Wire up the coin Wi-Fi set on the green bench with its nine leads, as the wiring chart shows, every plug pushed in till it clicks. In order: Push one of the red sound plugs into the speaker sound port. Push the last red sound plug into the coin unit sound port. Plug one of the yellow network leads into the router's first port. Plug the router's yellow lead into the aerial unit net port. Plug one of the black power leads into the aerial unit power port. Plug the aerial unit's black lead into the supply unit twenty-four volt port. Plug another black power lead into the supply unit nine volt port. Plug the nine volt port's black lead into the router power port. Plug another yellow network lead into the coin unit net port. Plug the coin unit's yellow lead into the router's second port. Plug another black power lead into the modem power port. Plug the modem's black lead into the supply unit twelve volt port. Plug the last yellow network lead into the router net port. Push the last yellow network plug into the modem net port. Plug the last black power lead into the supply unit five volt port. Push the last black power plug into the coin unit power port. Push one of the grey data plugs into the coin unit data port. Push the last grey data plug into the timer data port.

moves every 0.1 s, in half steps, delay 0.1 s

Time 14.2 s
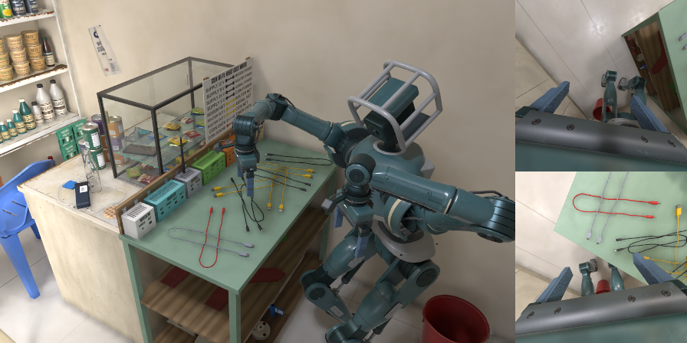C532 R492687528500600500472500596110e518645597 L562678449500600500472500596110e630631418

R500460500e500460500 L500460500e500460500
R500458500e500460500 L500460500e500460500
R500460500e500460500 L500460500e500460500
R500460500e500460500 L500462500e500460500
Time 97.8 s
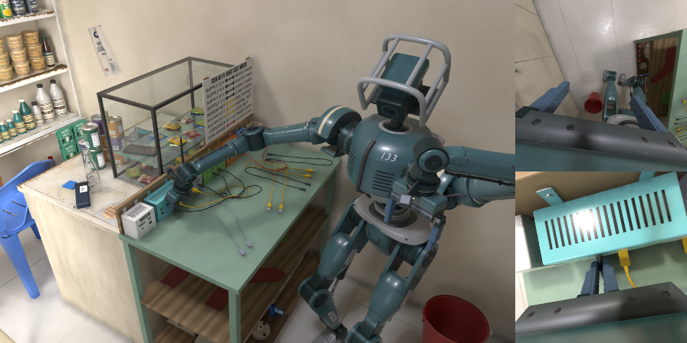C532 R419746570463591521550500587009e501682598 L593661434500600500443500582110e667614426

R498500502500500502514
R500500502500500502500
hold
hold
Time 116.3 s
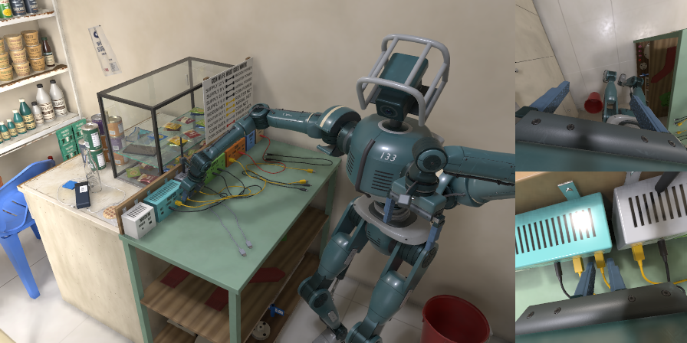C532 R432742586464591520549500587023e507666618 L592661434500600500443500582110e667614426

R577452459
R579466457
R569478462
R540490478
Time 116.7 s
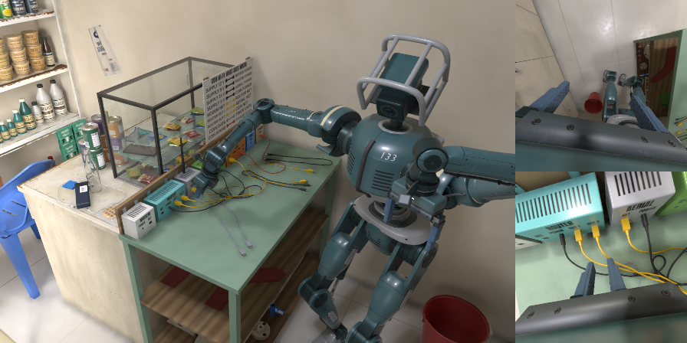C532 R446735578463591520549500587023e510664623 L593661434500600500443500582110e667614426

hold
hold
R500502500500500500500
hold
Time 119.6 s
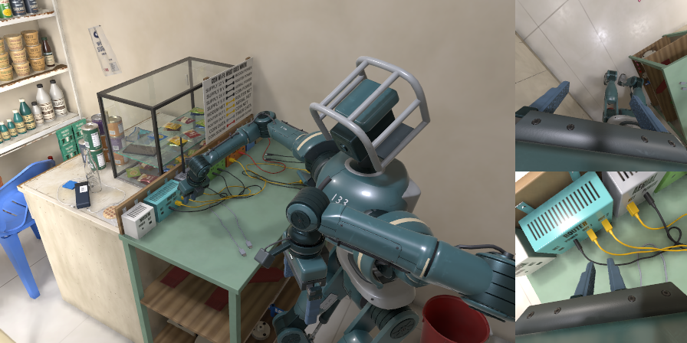C532 R437734568473591532576500565023e511664592 L523661385500600500474500597110e591614353

R525500514500510500500
R553500530500520500500
R578500545500532500500
R595500554500544500500
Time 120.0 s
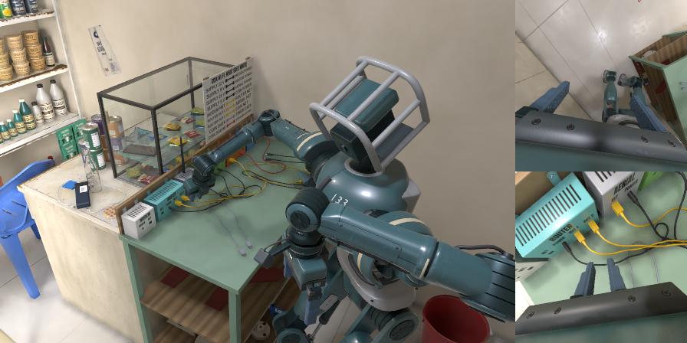C532 R447734573477591535584500554023e518663596 L523661385500600500474500597110e591614353

R608500561500556500500
R612500563500566500500
R614502562500572500500
R611502559500572500500
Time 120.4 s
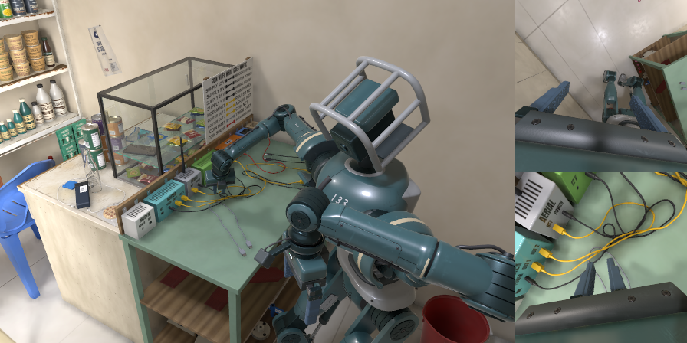C532 R468734584492591541599501517023e530660600 L523661385500600500474500597110e591614353

R607502555500572498500e567488514
R605502551500574498500e565492508
R601502550500574498500e569492506
R603502549500574498500
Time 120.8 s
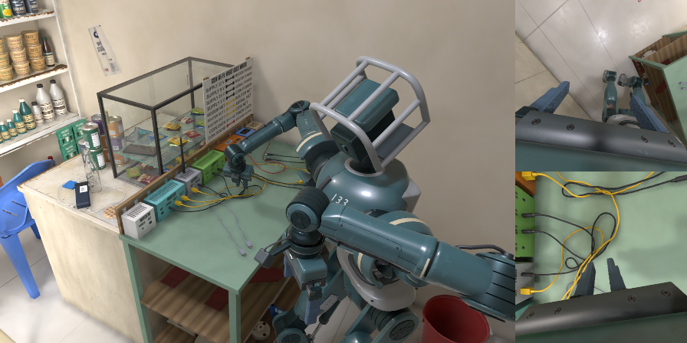C532 R494735597518591538590500457023e548657603 L523661385500600500474500597110e591614353

R600504548500574500500
R603504549502574500500
R605504551502572500500e575490490
R605504549500570500500e579496485
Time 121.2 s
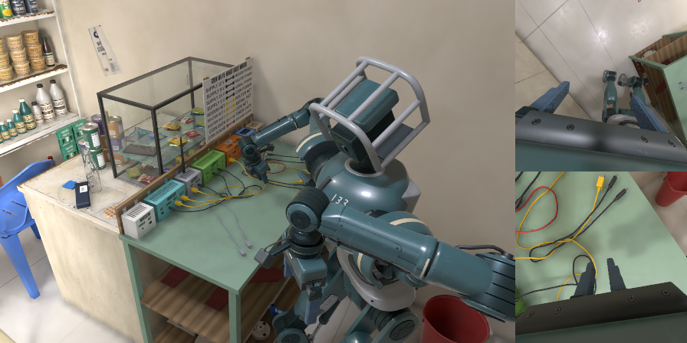C532 R516736608535591523554501416023e564654602 L523661385500600500474500597110e591615353

R609504551500570500500e579496481
R611506555500566498500e574492478
R605508553500556500500e560496479
R597510550500546500500e552500479
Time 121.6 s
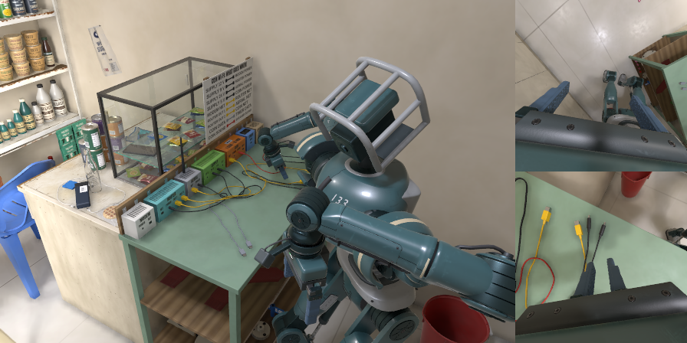C532 R539737619542591504509500400023e580653597 L523661385500600500474500597110e591615353

R578512539500528500500e541502482
R557514529500514500500e525502488
R532508517e510500495
R515504509
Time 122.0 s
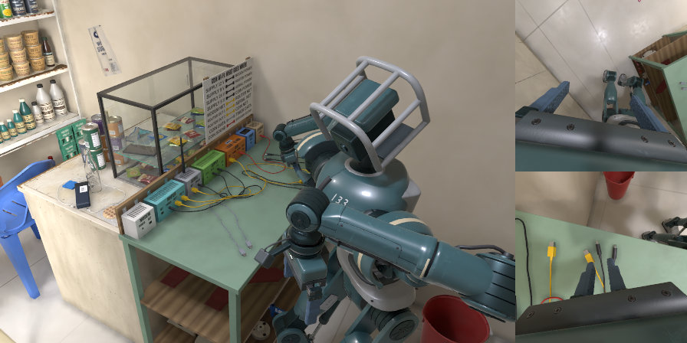C532 R552740625541591497494500400023e586653595 L523661385500600500474500597110e591614353

hold
hold
hold
R512514499500502500494
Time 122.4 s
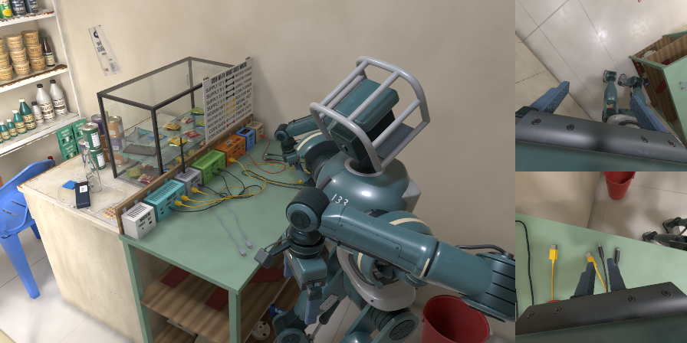C532 R553740626541591497494500400023e587653594 L523661385500600500474500597110e591614353

R524532500
R526542502
R522546500
R516544499
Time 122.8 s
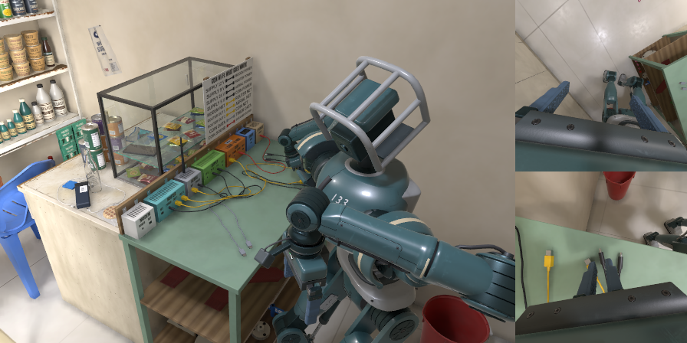C532 R558747626541591497493500400017e588655594 L523661385500600500474500597110e591614353

R510538499
R504528502
R502518500500500500483
R500510500
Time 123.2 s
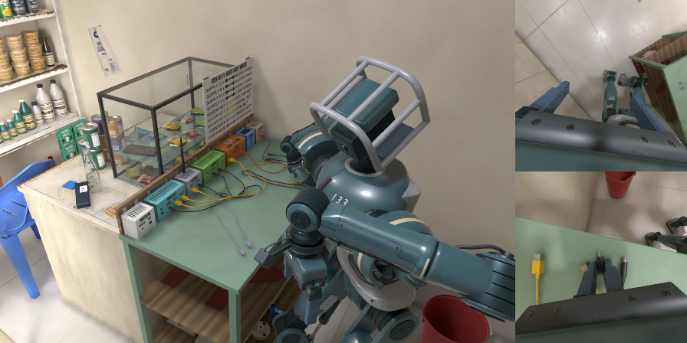C532 R560754626542591497493500400016e586658595 L523661385500600500474500597110e591614353

hold
hold
hold
hold
R491476493e508492495
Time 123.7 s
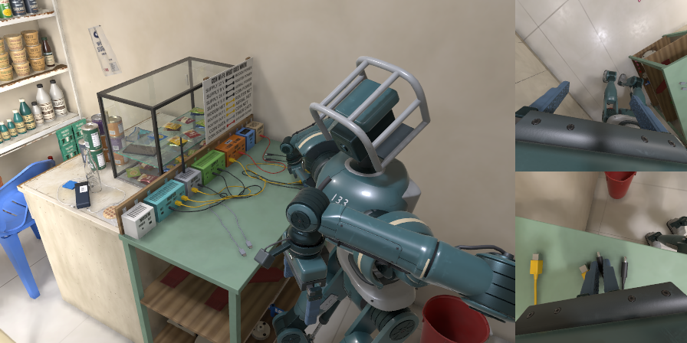C532 R560755626542591497493500400009e586658595 L523661385500600500474500597110e591614353

R477450484500498500500e508478495
R455440468500486500500e502474498
R432444452500474498500e488478505
R412454439500464498500
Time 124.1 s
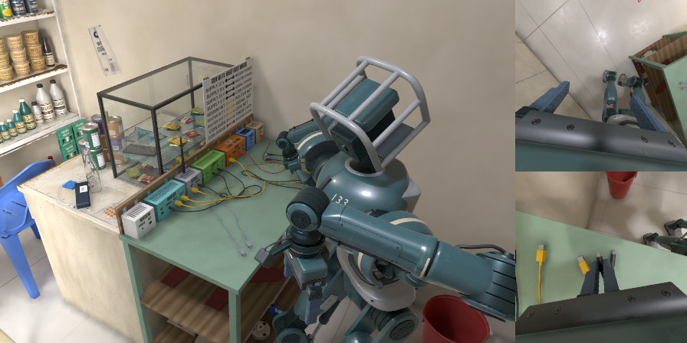C532 R553745621541591500500500400009e587655594 L523661385500600500474500597110e591614353

R402466432500456500500
R400476430500450500500
R396482429498444500500e428508526
R394486429498442500500e414516523
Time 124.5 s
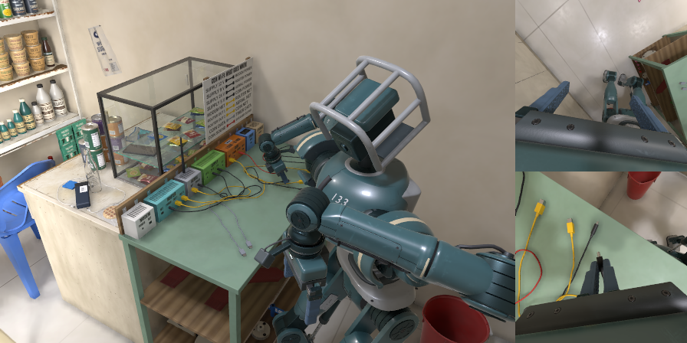C532 R528737605539591517539500408009e574653600 L523661385500600500474500597110e590614352

R392490429500438500500e401518521
R391494427500434500500e395520515
R391494427498432500500e392520507
R389498427498430500500
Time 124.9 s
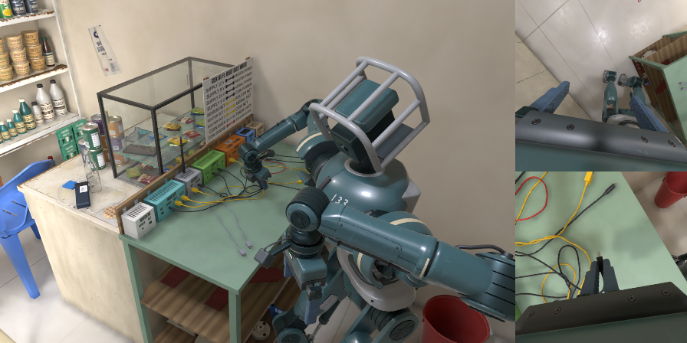C532 R505735589527591532578500437009e552657603 L523661385500600500474500597110e591614353

R389498427500428500500
R389500425500428500500
R389502425498428500500
R387502423498428502500
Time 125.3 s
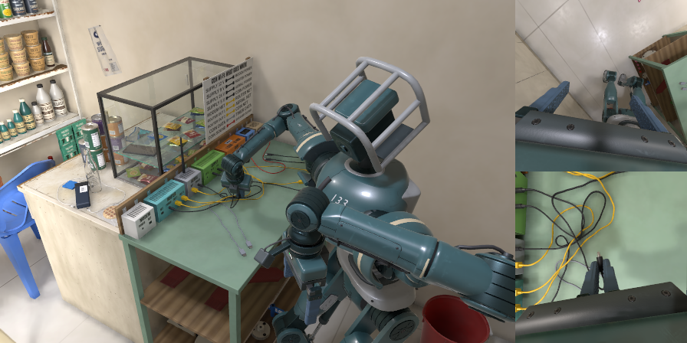C532 R484735575510591541598499479009e534660601 L523661385500600500474500597110e591615353

R387502421498428502500
R389502423500432500500e414508459
R389504423500434500500
R387504421498436502500
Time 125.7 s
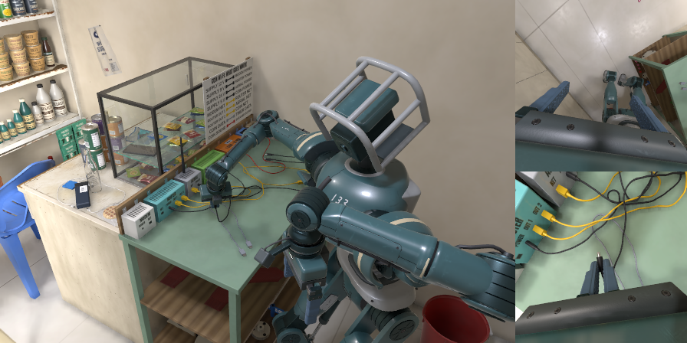C532 R456736557485591539593499537009e509664591 L523661385500600500474500597110e591614353

R391506423498440500500
R389506425498442500500
R389508425498446500500e439504441
R387514427500452502500
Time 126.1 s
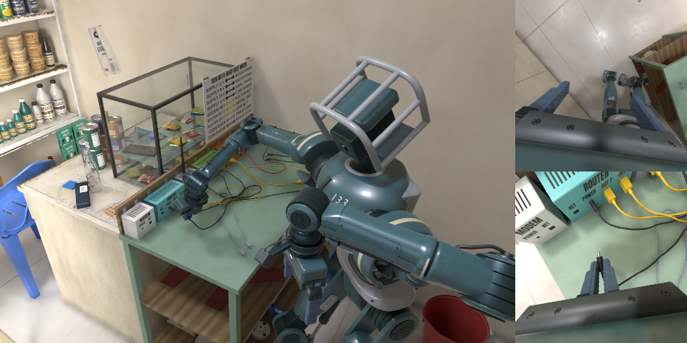C532 R435737542472591530572499569009e499666582 L523661385500600500474500597110e591614353

R390518437500460502500
R401534464498472500500
R415544493498482500500
R439538513
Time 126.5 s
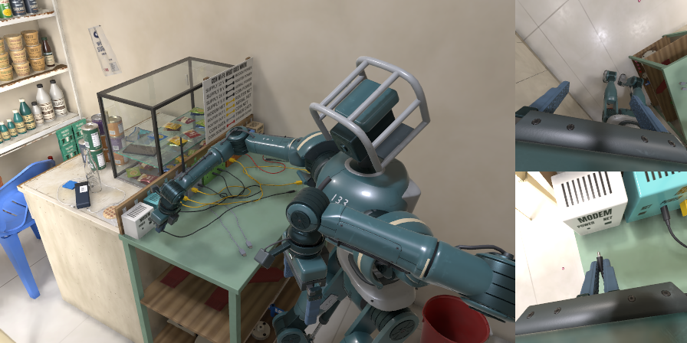C532 R411743532465591521550499586009e485670565 L523661385500600500474500597110e591614353

R457522518
R475510516
R489506509
hold
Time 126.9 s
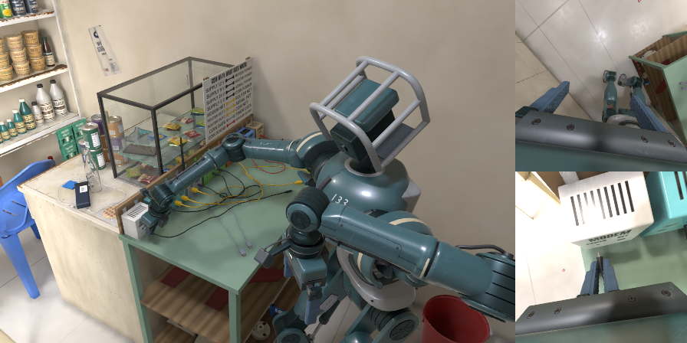C532 R404746534464591521550500587009e484672561 L523661385500600500474500597110e591614353

hold
hold
hold
hold
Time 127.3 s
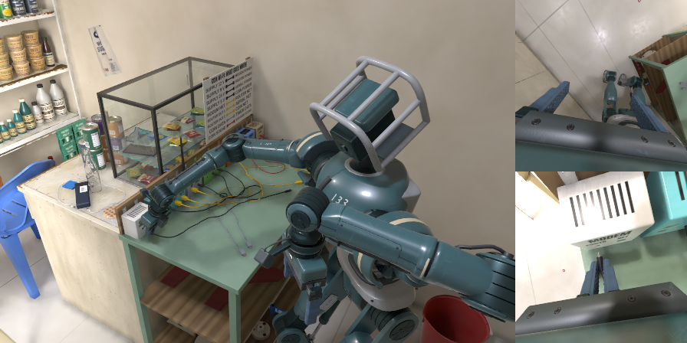C532 R404747534464591521550500587009e484672561 L523661385500600500474500597110e591614353

R500500502
hold
hold
hold
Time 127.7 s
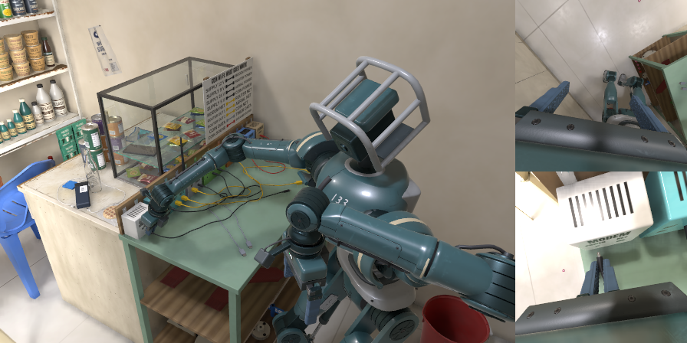C532 R404747535464591521550500587009e484672562 L523661385500600500474500597110e591614353

R498498502
R496498504
R493496507
R491498507
R488498505
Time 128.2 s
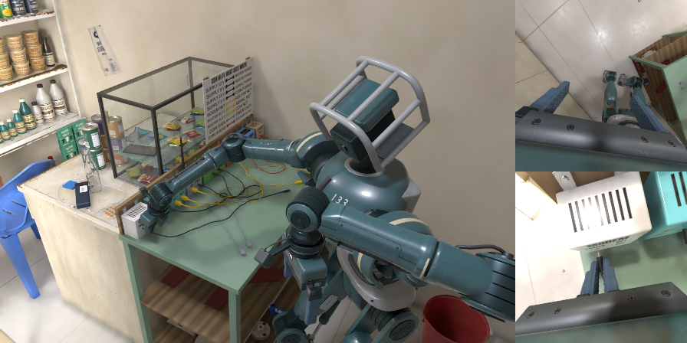C532 R403746536464591521550500587009e484672561 L523661385500600500474500597110e591614353

R490500505
R490500505500500502500
R489496507
R487496509
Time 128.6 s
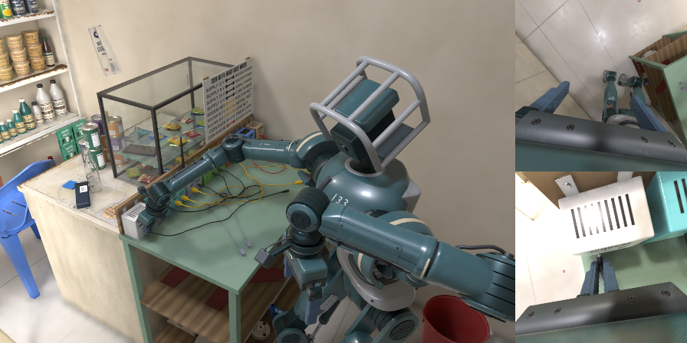C532 R402746536464591520550500587009e483673560 L523661385500600500474500597110e591614353

R483494510502500504500
R481494512503500506500
R479494512503500508500
hold
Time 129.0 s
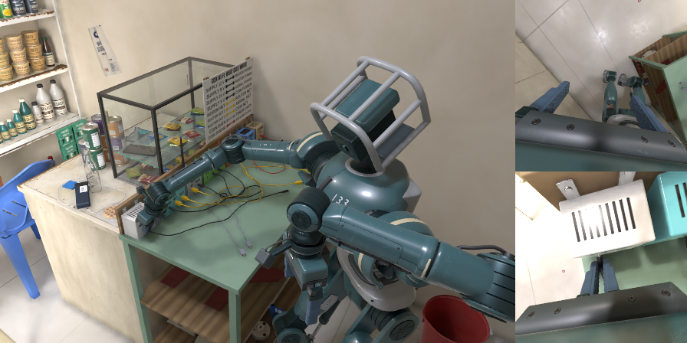C532 R401746537465591520550500587009e483673559 L524661385500600500474500597110e591614353

R487494509
hold
hold
R492496505500500504500e498492500
R498498502500500502513
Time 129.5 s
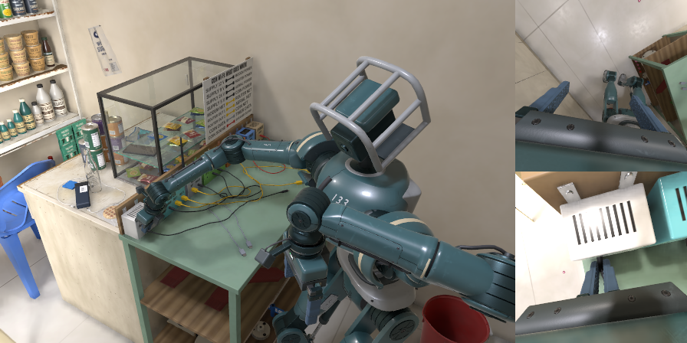C532 R400746537464591521550500587009e483673559 L523661385500600500474500597110e591614353

R500500500
R500500500500500500500
hold
R504496500
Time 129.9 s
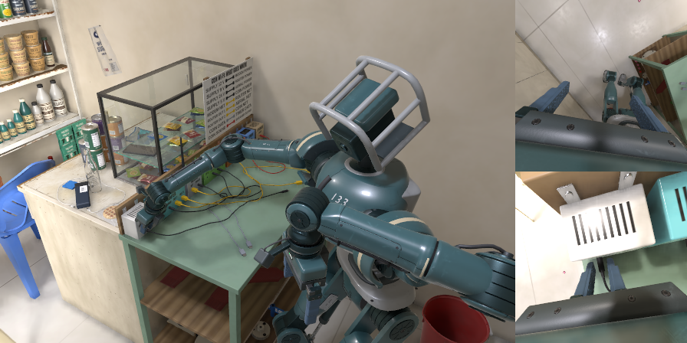C532 R400746537464591521550500587022e483672560 L523661385500600500474500597110e590614353

R518478500
R537460507500502502500
R564454523500512502500
R588462539500524500500
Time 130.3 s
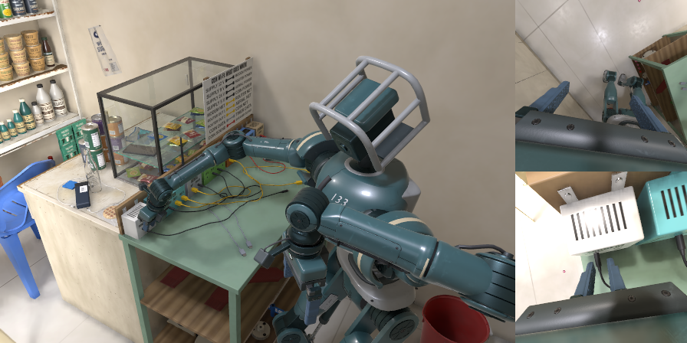C532 R404742538463591521550500587022e485670564 L523661385500600500474500597110e590614352

R603472551500536498500e552476572
R612482563500546498500e556478567
R616492566500556500500
R616498568500564500500
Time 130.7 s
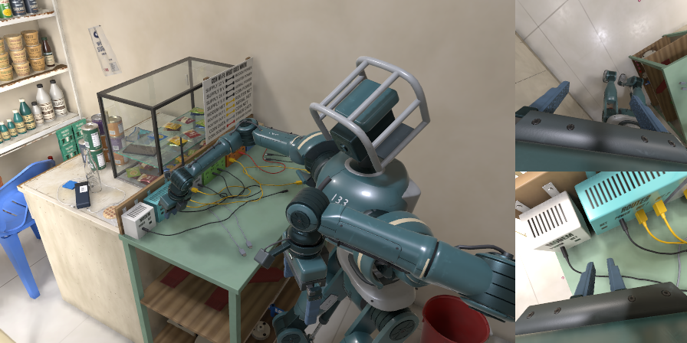C532 R428735550471591530573501568022e499664583 L523661385500600500474500597110e591615353

R616500570500568498500
R621500572500572498500
R618502570500574498500
R616502568500576498500
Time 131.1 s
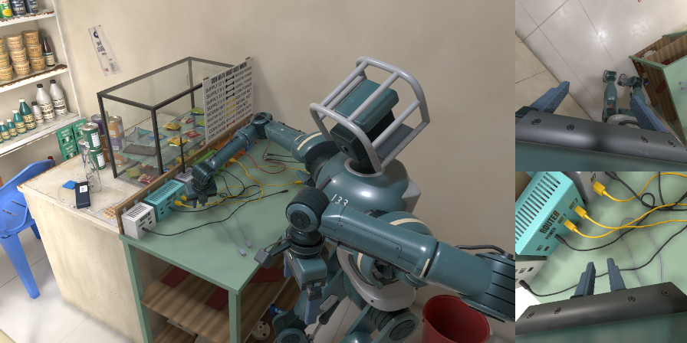C532 R453735564488591540597501525022e513664593 L523661385500600500474500597110e591615353

R614502568500576498500
R612502569500576498500
R612502569500576498500
R612500569500574498500
